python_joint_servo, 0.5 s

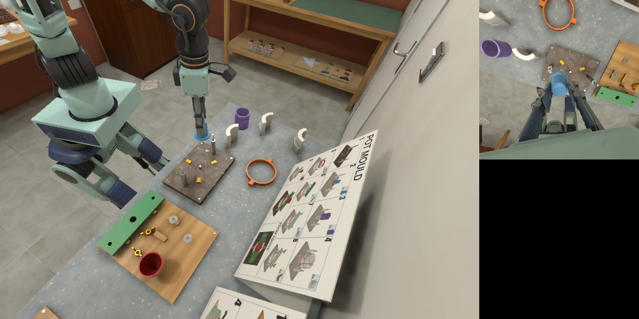R joints 40 9 37 114 -6 59 -14, 425 -45 1038, 0 0 -100, 24 -97 0, 34. Torso joints 343. Base. Camera 602 -495 1482, -8 61 -79, 98 20 6
arm.servo_j([0.696, 0.157, 0.637, 1.988, -0.112, 1.028, -0.248])
arm.gripper.move(0.034)
torso.move(0.343)
base.move(0.000, 0.000, 0.000)

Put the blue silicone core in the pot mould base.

arm.servo_j([0.753, 0.295, 0.610, 2.071, -0.242, 0.843, -0.265])
arm.gripper.move(0.028)
